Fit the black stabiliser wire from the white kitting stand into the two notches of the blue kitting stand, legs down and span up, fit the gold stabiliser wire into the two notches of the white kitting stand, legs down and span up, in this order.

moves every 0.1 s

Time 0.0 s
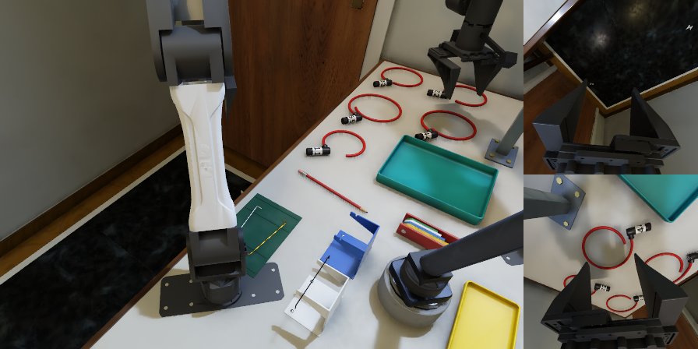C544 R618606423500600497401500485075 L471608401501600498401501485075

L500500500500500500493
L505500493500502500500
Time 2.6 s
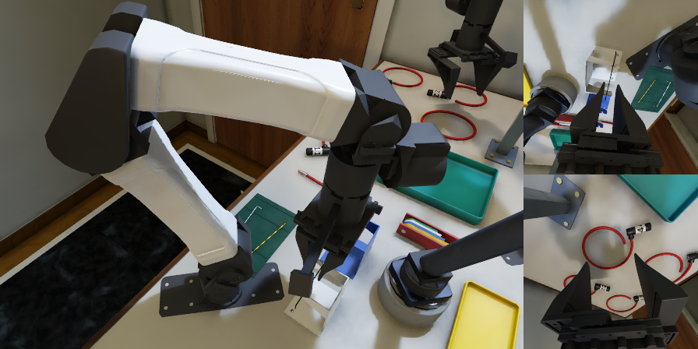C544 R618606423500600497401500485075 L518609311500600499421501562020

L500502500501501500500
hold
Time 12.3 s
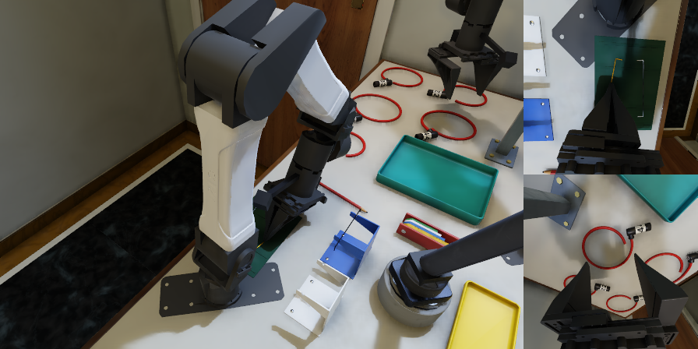C544 R618606423500600497401500485075 L501630340473592471431502572000

L500494501
L502483501501501499500
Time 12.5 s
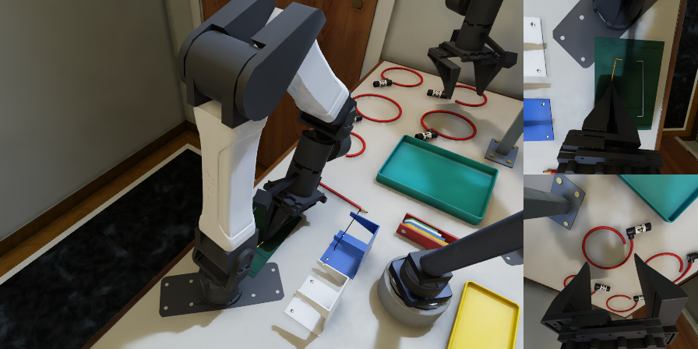C544 R618606423500600497401500485075 L501628340472591470431502572000

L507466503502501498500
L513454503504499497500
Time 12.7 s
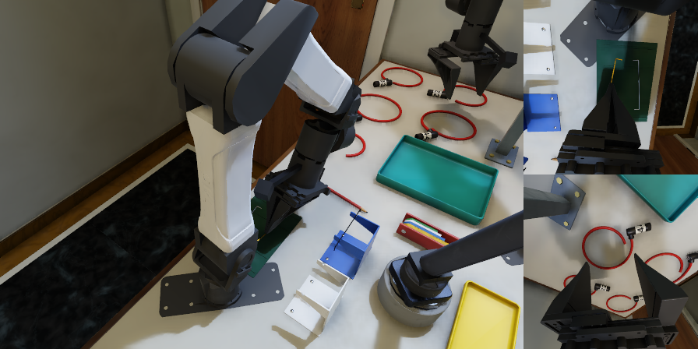C544 R618606423500600497401500485075 L503622340473592472431502573000

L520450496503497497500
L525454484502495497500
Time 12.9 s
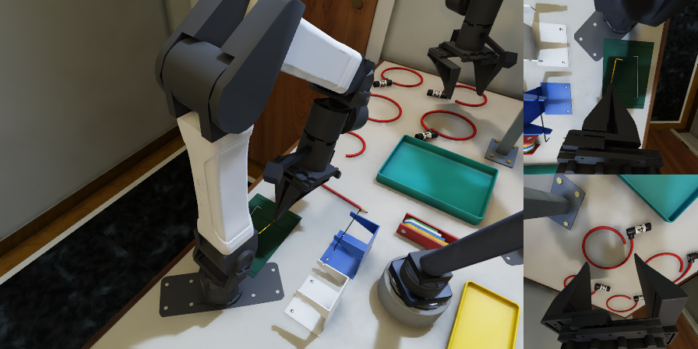C544 R618606423500600497401500485075 L506615340475593474430502572000

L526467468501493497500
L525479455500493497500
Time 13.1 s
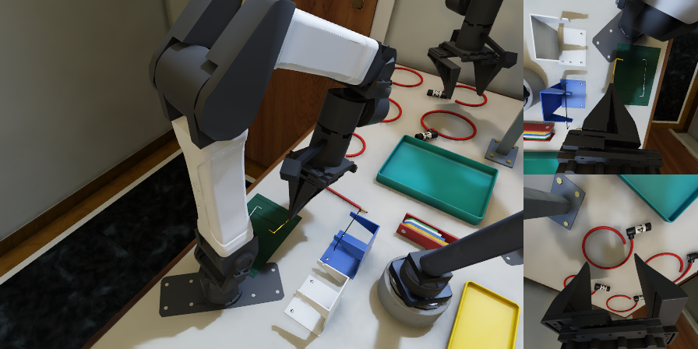C544 R618606423500600497401500485075 L512607333479594473427503568000

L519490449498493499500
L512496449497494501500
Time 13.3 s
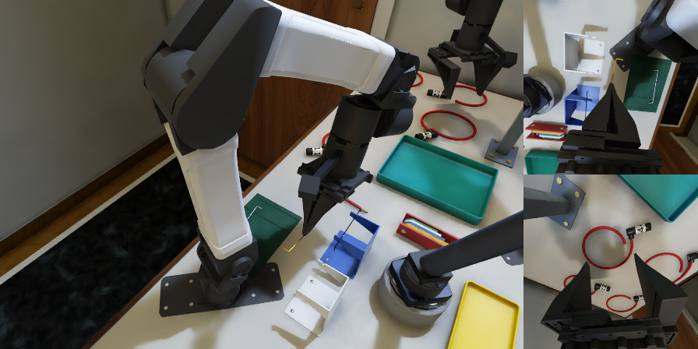C544 R618606423500600497401500485075 L516606326481594472425504566000

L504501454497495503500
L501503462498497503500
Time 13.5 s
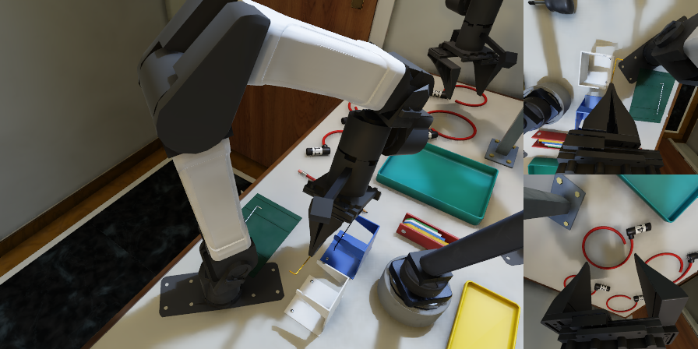C544 R618606423500600497401500485075 L517606315480593469422504562000

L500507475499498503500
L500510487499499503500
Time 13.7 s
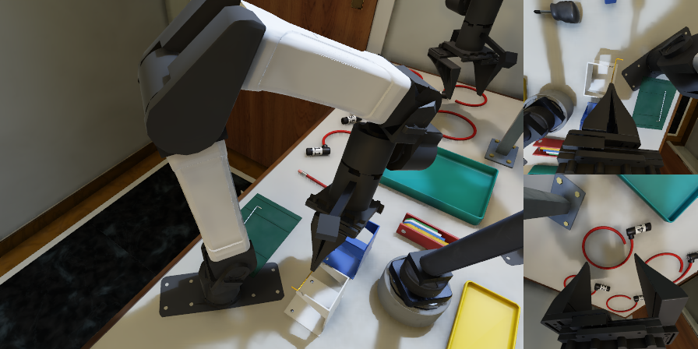C544 R618606423500600497401500485075 L517607311479592468421503562000

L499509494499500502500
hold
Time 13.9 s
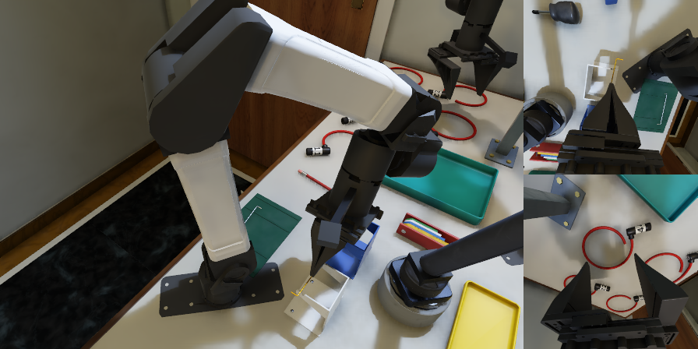C544 R618606423500600497401500485075 L517609311478592468421502562000

L500503498
hold
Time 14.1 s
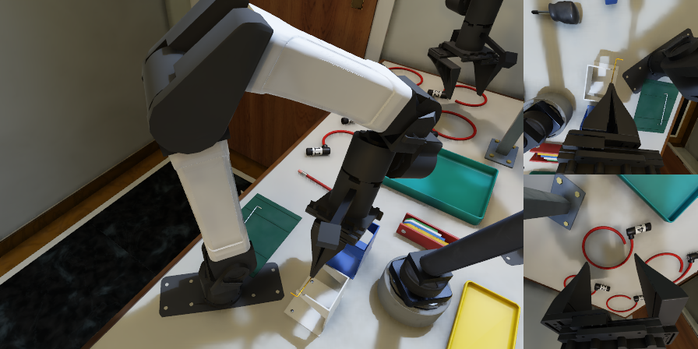C544 R618606423500600497401500485075 L517609311478592468421502562000

hold
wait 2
L499502498502499499500
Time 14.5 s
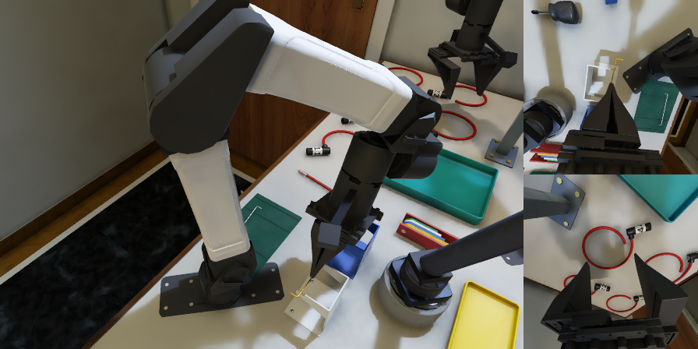C544 R618606423500600497401500485075 L517609311478592468421502562000

L499504498505499497500
L499505498506499495500
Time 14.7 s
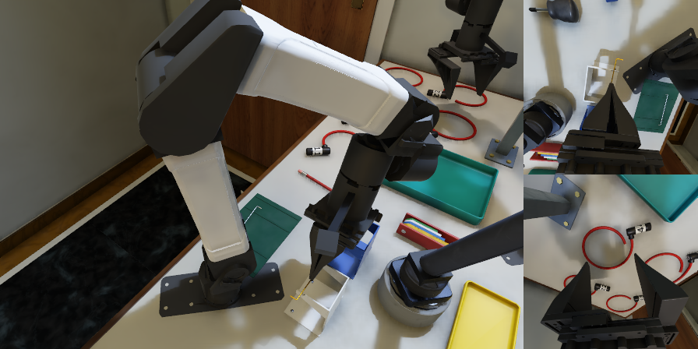C544 R618606423500600497401500485075 L517610310480594471421502561000

L500506499505499495500
L500507500
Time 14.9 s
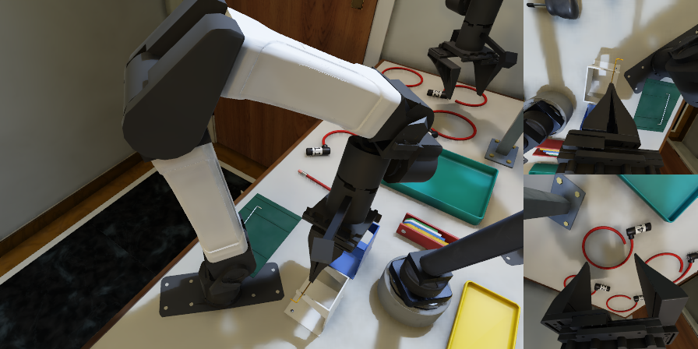C544 R618606423500600497401500485075 L517611310482595473421502561000

L500507500502500499500
L500506499
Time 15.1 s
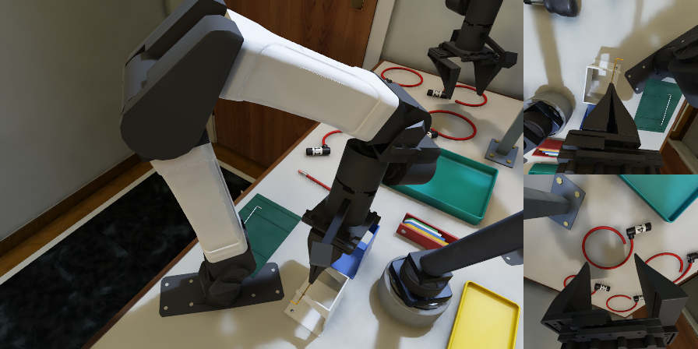C544 R618606423500600497401500485075 L517612310483595475421502561000

L500505499
L500504500
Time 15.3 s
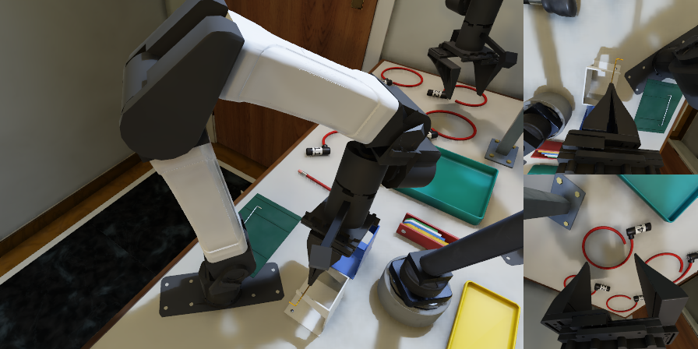C544 R618606423500600497401500485075 L517613310483595475421502561000

hold
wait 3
L501503500500500500514
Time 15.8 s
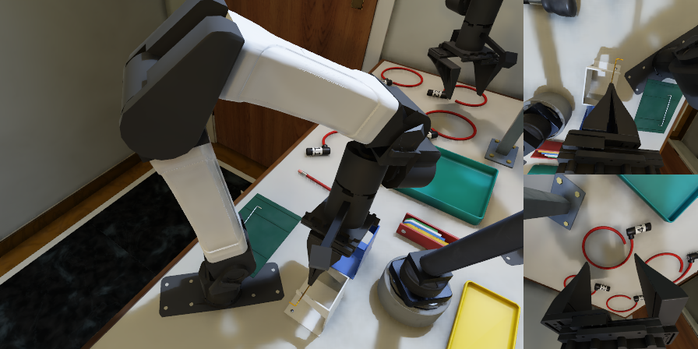C544 R618606423500600497401500485075 L517613310483595475421502561000

hold
hold
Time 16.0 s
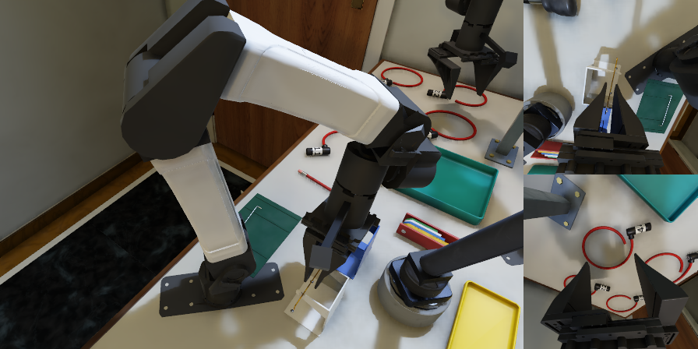C544 R618606423500600497401500485075 L517613310483595475421502561014

L500502500
L500499501
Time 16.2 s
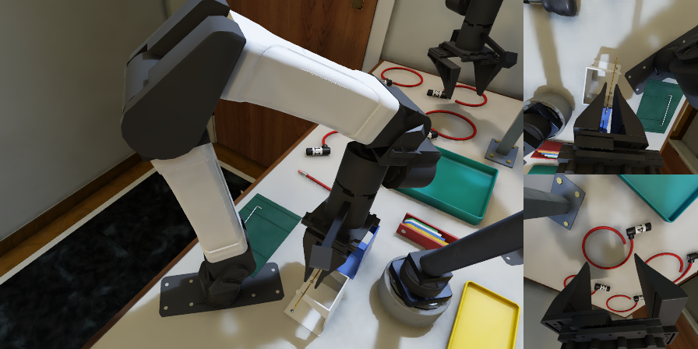C544 R618606423500600497401500485075 L517613310483595475421502561014

L501493501501500499500
L502484502502500497521
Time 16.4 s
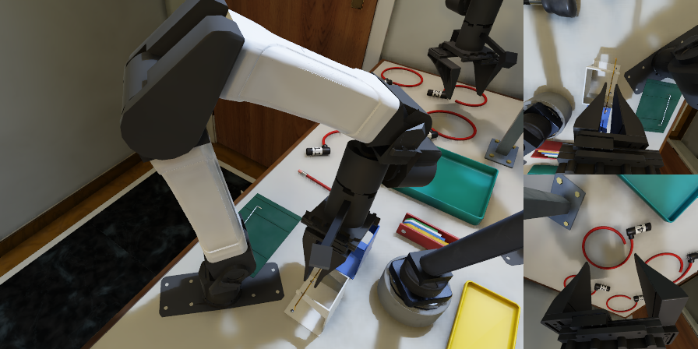C544 R618606423500600497401500485075 L517611310483595475421502561014

L504475504505500493500
L505471505508500491538
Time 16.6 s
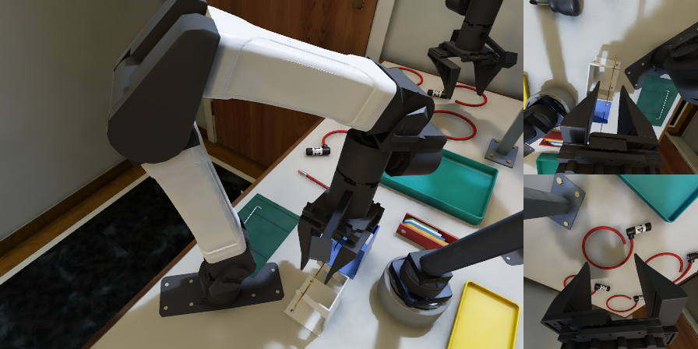C544 R618606423500600497401500485075 L518607311488597478421503561046

L504470505509500491500
L504473505508500490519
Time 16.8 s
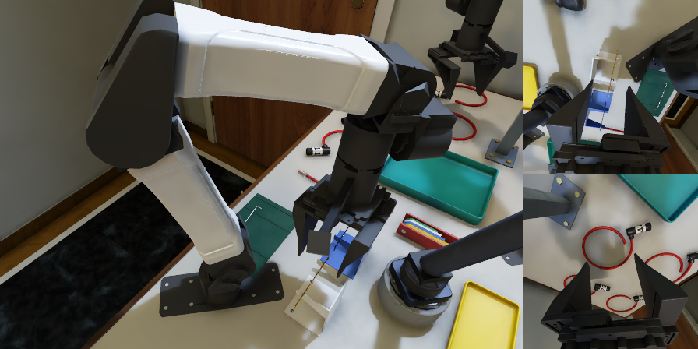C544 R618606423500600497401500485075 L519601312493599484421504561067

L503477504507499489500
L502483503505499490500
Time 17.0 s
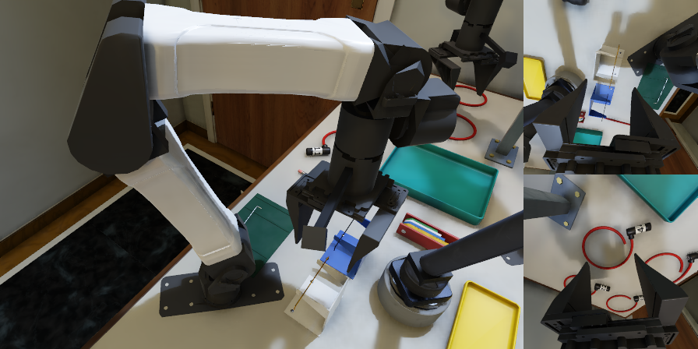C544 R618606423500600497401500485075 L519597313501599489421508561075

L501490502503500494500
hold
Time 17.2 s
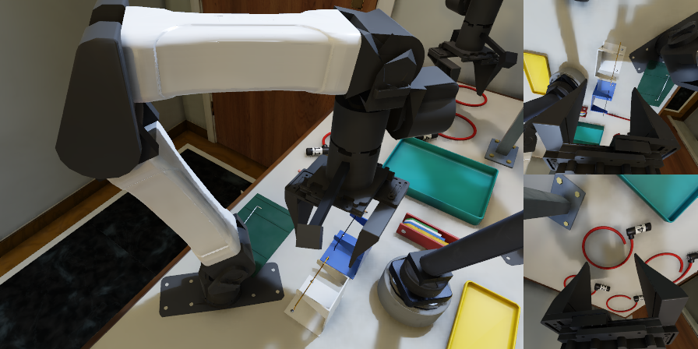C544 R618606423500600497401500485075 L520596313504599490421509561075

L499498500501500499500
hold
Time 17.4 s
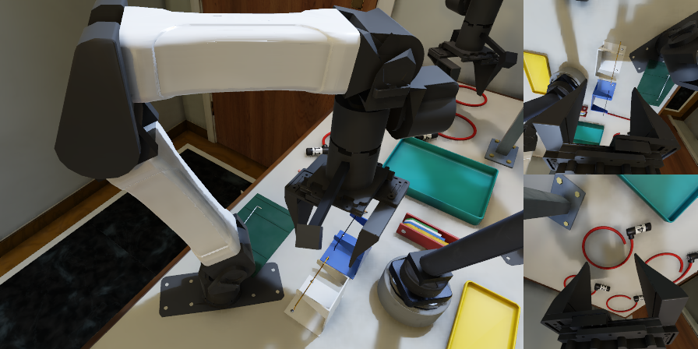C544 R618606423500600497401500485075 L520596313505599490422510561075

hold
hold
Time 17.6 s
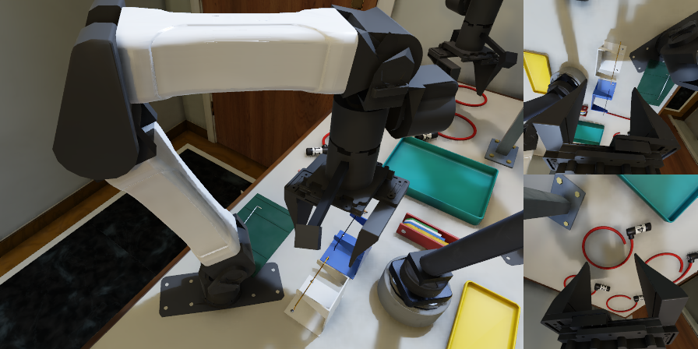C544 R618606423500600497401500485075 L520596313505599491422510561075

hold
hold
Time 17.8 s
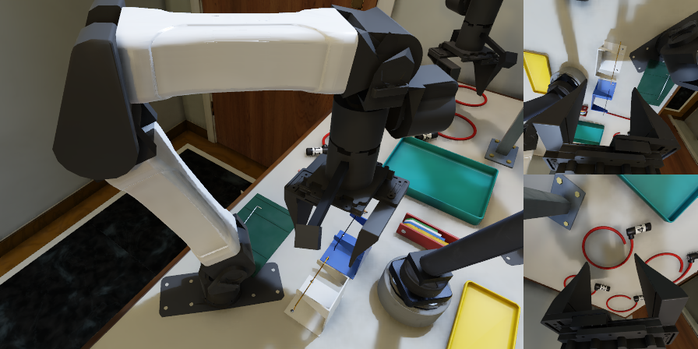C544 R618606423500600497401500485075 L520596313505599490422510561075

hold
hold
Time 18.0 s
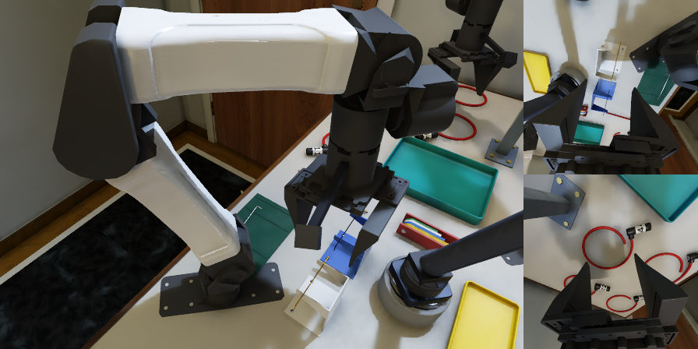C544 R618606423500600497401500485075 L520596313505599490422510561075

hold
hold
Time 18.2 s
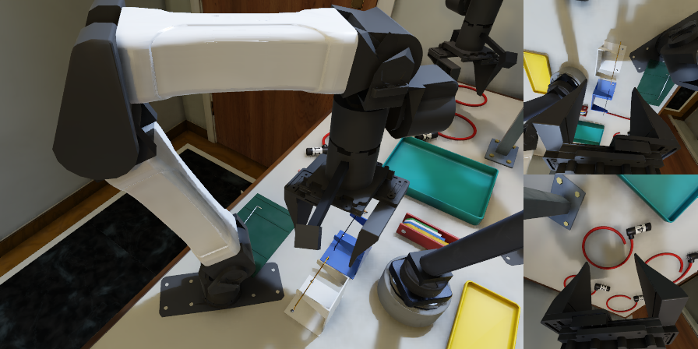C544 R618606423500600497401500485075 L520596313505599490422510561075

done
